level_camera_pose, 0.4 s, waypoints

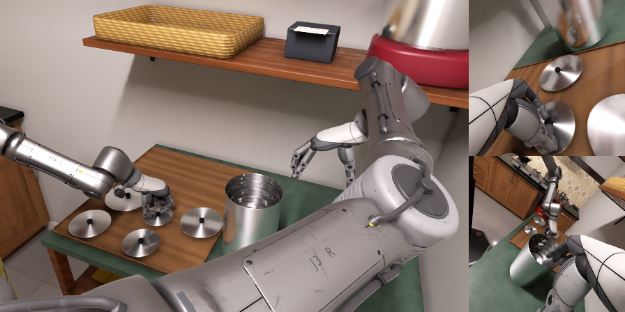R 222 434 619, 0 100 -1, -93 0 38, 104, tips 9 -10 133, 25 113 135, 6 113 135, -12 113 131. L -205 715 797, 0 100 0, -92 1 -40, 2, tips 18 -37 122, 19 -63 122, 7 -47 75, -11 -43 67. Base. Camera 733, 3 52 85, 100 -5 0
R556608405500600499407500538104t500500500i500500500m500500500r500500500 L449679449500600500408501460002t500500500i500500500m500500500r500500500 B500500500

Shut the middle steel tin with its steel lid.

R556609405500600499407501538103i500499500m501500500r500501500 L449678449500600500408500460000t501487496i502512495m500500495r500499495
